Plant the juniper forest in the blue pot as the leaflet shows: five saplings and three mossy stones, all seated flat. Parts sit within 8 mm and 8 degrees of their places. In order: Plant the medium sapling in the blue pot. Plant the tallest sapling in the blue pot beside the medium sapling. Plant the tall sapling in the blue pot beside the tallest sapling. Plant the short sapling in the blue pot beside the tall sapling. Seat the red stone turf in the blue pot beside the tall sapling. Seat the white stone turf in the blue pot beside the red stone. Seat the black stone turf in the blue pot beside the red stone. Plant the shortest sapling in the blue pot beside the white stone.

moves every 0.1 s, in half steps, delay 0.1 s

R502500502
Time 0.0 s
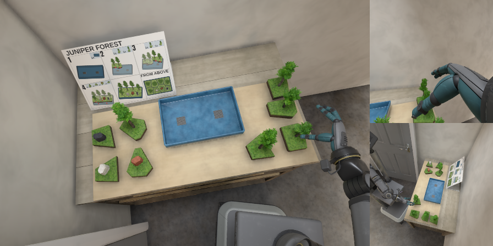C569 R584663311452562562548460578081t513490603i518589604m503590605e565618195

B502499506
B508498520
B516497539
B522496555
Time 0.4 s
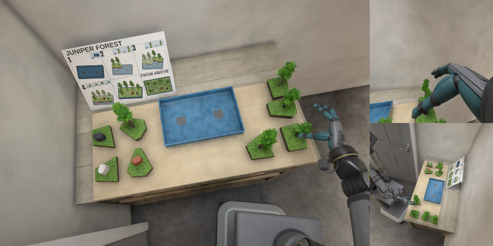C569 R579663313449562559544460580081t513490603i518589604m503590605e566618198

B525496564
B525496564
B523496556
B517496542
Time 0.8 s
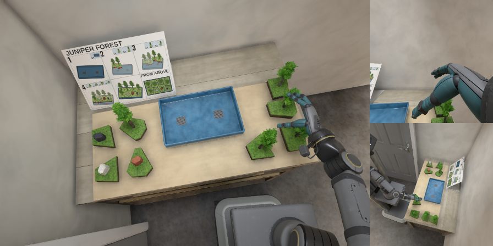C569 R562663323439562550530460587081t513490603i518589604m503590605e569618206

B509498522
hold
hold
hold
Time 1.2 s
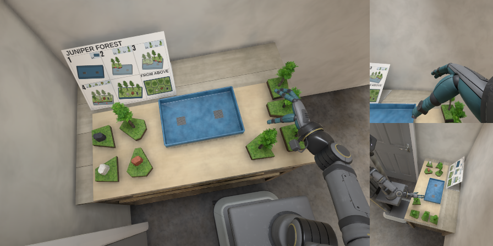C569 R558663324437562547526460588081t513490603i518589604m503590605e570618208

hold
R500500502
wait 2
R519508517t500504501i500496501m500496500
R538518532498500502500t500510501i500490501m500490500
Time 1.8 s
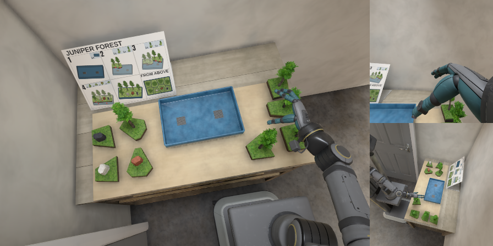C569 R558663324437562547526460588081t513490604i518588605m503589605e570618208

R563532557496498504500t500511501i500488501m500488500
R582542572492496504500t500513500i500488500m500488500
R596548585490494506500t500511500i500489500m500488500
R605554591488494509500t500511500i500489500m500488500
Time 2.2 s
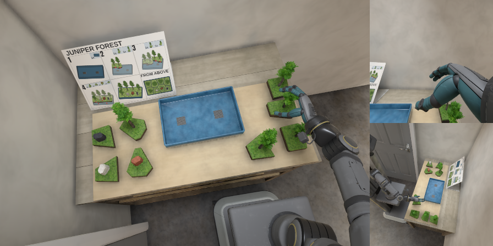C569 R568668333435562544526463589056t513505605i518573606m503574605e573615224

R609558593487492511500t500513500i500489500m500488500
R609562593485492511500t500504500i500496500m500495500
R609564591485492511500t500508499i500496499m500498499
R607568591483494513500t500500499i500497500m500498500
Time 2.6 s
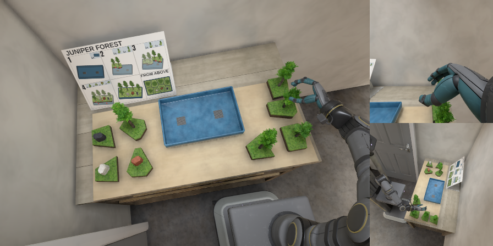C569 R584677347430561536523471593037t513514605i518564605m503565605e581617247

R605574591483494513500t500503500i500496500m500495500
R597582591481494513500t500503500i500497500
R585590592481494513500t500508499i500495499m500498499
R571600591483494513500t501519496i500488497m500495498
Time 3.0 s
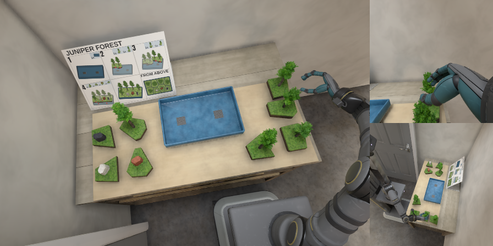C569 R599688360425560528521482596028t513519604i518560605m504560605e591628267

R550608590483494513500t500500501i500499500m500499500
R532614587485496513500t500505499i500496499m500496500
R512608578485498511500t499491502i500506502m500502502
R495598564486498509500t500494501m500502501
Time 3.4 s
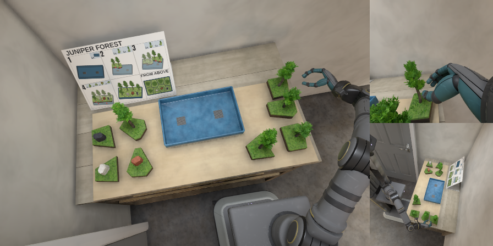C569 R606704373420557520518492598018t513525603i518555604m504557605e600647281

R480576547488500507500i500505501
R472556533490500506500m500501500
R475534519
R483518511494502502500
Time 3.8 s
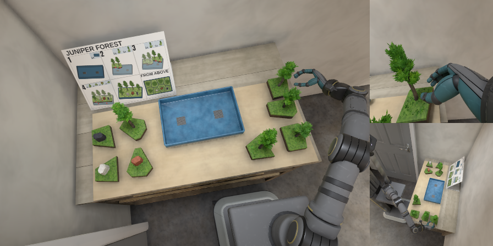C569 R603714379418555516518499598028t513519605i518560605m503560605e600658286

R490506504
hold
hold
hold
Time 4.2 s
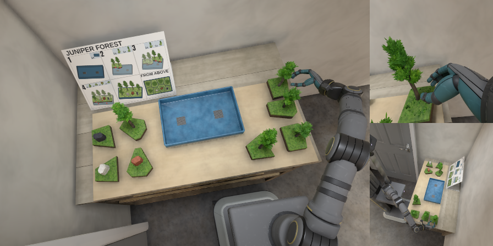C569 R601715379418555516519500598028t513519605i518560605m503560605e600658286

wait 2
R492504500
R482508503t500501500m500499500
R470516503500498502500i500498500m500498500
R462520506t500503500i500497500m500497500
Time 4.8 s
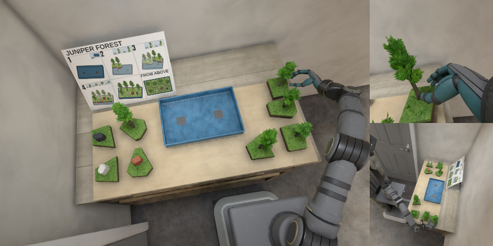C569 R600716380418555516519500598027t513520605i518559605m504559605e599658286

R458524506t500504500i500498500m500499500
R458522506t500508498i500496499m500498499
R466518506t500504500i500496500m500495500
R474512505t500504500i500496500
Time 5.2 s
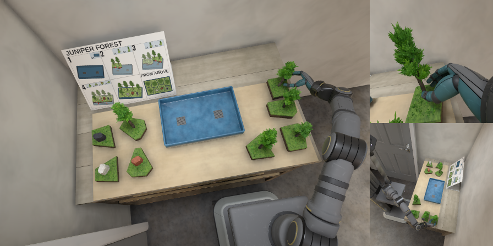C569 R594720381417554515518500598017t513526604i518555605m504556605e597658287

R484508503i500497500m500495500
Rt500503500i500496500m500495500
Rt500504500i500496500m500495500
Rt500504500i500496500m500495500
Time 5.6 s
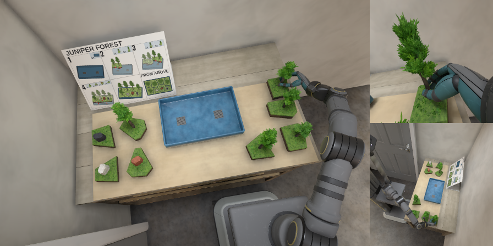C569 R592721381417554515518500598010t513528604i518551605m504550605e597658288

Rt500499500i500495500m500495500
Ri500495500m500499500
Ri500495500
Rt500505499i500499499m500498499
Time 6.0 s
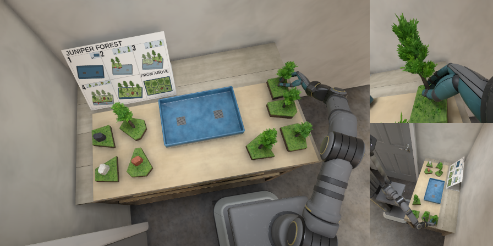C569 R592721381417554515518500598008t513527605i518547606m503548606e597658288

R500496500t500511497i500496498m500495498
R500488500t501514496i499495497
R500478500
R500468500i499494498
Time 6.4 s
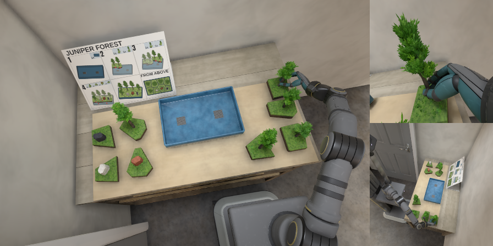C569 R592720381417554515518500598005t513529604i517546605m503547606e596658287

R500466500t502512496i500493498m501494498
R502468500t502514495i500492497m501494497
Rt502515494i500491496m501493496
hold
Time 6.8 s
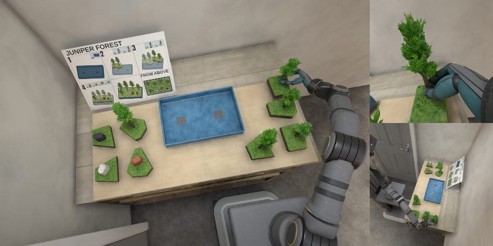C569 R592715381417554515518500598004t513530604i518546605m504547606e596655287

Rt502515495m500493497
hold
hold
hold
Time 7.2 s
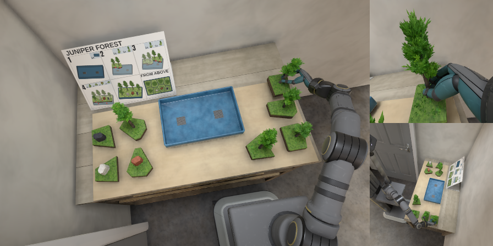C569 R592715381417554515518500598004t513530604i518546605m504547606e596655287

R494474500
R484448501
R460416504
R436398503500502498500
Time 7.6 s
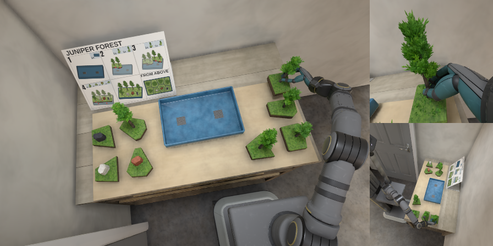C569 R590710381417554515518500598004t513530604i518546605m504547606e595652285

R410394502500502496500
R390398499500504496500
R373410492500506494500e426422458
R363424487500506494500
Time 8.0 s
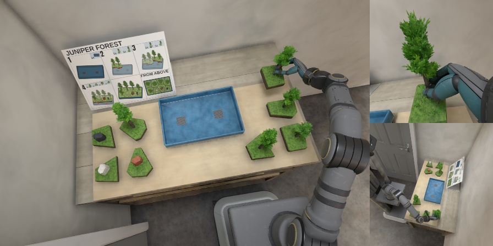C569 R575695382419556517520500598004t513530604i518546605m504547606e586640280

R357438479498506492500
R353448473498506492500
R350460467498508490500
R348468463498508490500
